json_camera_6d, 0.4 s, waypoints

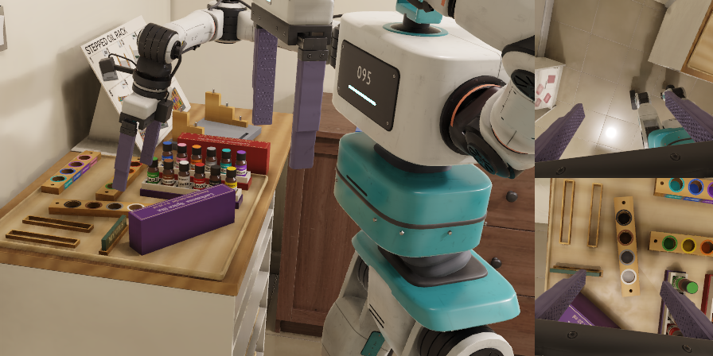R -258 -15 1272, -26 86 44, 22 -39 89, 118. L 15 -51 759, -6 91 41, -31 -41 86, 128. Base. Camera 631, 6 -91 -41
{"right": {"position": [-0.258, -0.015, 1.272], "rotation": [-0.940, -0.330, 0.088, 0.221, -0.391, 0.893], "gripper": 0.118}, "left": {"position": [0.015, -0.051, 0.759], "rotation": [-0.950, 0.073, -0.304, -0.307, -0.405, 0.861], "gripper": 0.128}, "base": [0.000, 0.000, 0.000]}

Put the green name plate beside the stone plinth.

{"right": {"position": [-0.278, 0.042, 1.194], "rotation": [-0.947, -0.318, 0.048, 0.178, -0.393, 0.902], "gripper": 0.118}, "left": {"position": [0.015, -0.050, 0.759], "rotation": [-0.950, 0.074, -0.304, -0.307, -0.406, 0.861], "gripper": 0.128}, "base": [0.000, 0.000, 0.000]}
